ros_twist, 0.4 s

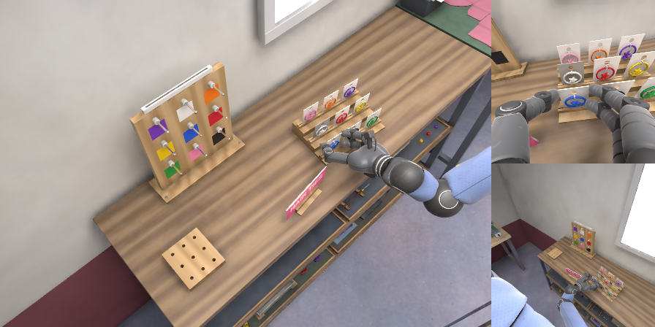R 610 -400 71, 84 -29 -46, -40 -90 -16, 50, tips 0 -37 177, 15 37 178, -15 34 178. Base. Camera 340 300 1069, 37 -41 -83, -79 -61 -5

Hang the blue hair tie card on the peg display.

twist: {linear: {x: 0.003, y: 0.032, z: 0.078}, angular: {x: 0.00, y: 0.00, z: 0.00}}
gripper: {position: 0.035}
thumb: {thumb_x: 0.000, thumb_y: 0.000, thumb_z: 0.000}
index: {index_x: 0.000, index_y: -0.004, index_z: -0.001}
middle: {middle_x: 0.000, middle_y: 0.000, middle_z: 0.000}
cmd_vel: {linear: {x: 0.000, y: 0.000}, angular: {z: 0.000}}
